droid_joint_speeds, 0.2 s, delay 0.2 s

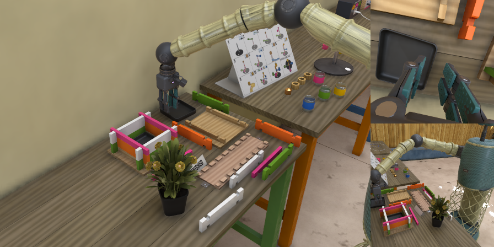R joints 106 15 32 55 -40 -62 34, 984 -233 70, -1 0 -100, 28 96 0, 36. Torso joints 649. Base. Camera 224 890 911, 43 -70 -57, -85 -52 0

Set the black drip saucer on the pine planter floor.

[-0.13, -0.04, -0.02, -0.12, 0.03, 0.05, -0.03, 0.68, 0.001, 0.000, 0.000, 0.00]
